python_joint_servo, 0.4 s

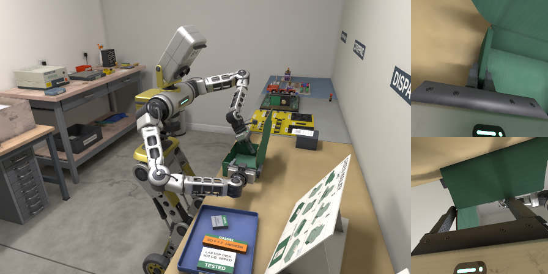R joints 37 43 -45 78 143 -68 87, 467 -115 904, 0 100 -5, -100 0 3, 110. L joints 103 32 -125 123 48 -65 106, 443 117 856, 54 0 -84, 0 -100 0, 9. Torso joints 374. Base. Camera 700 -1183 1538, -34 84 -42, 93 37 -2
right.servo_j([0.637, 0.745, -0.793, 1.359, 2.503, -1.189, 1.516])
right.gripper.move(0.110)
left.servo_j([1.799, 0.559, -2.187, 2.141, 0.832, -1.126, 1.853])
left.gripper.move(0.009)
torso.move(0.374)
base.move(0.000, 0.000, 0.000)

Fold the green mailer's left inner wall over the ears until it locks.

right.servo_j([0.635, 0.741, -0.798, 1.347, 2.482, -1.190, 1.488])
left.servo_j([1.758, 0.535, -2.222, 2.097, 0.791, -1.093, 1.876])
left.gripper.move(0.006)
torso.move(0.373)
